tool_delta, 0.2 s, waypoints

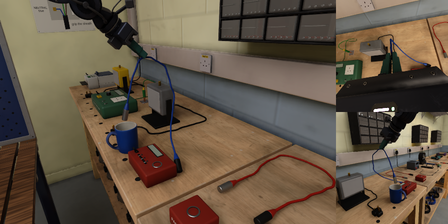R -90 81 743, 59 70 41, 57 0 -82, 5. Camera 1298, -2 37 93, 100 5 0

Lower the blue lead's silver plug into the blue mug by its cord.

R500500500500500500495
